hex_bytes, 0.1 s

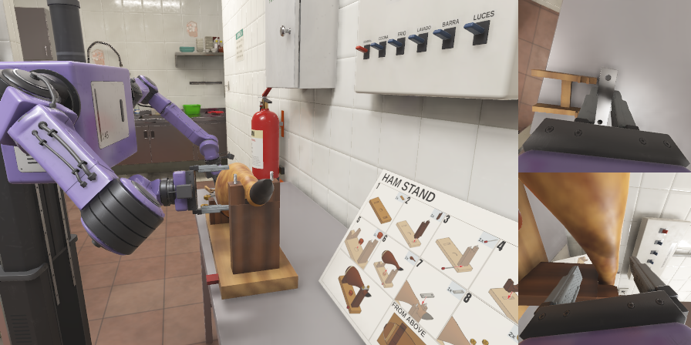R -86 249 810, 99 -3 10, -5 -97 24, 87. L -172 453 1425, 19 98 8, 42 0 -91, 27. Base. Camera 469, 0 25 97, 100 1 0

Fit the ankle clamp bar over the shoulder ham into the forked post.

7FC7E77E881F7E983211C80D8007C2800800800C90800800800
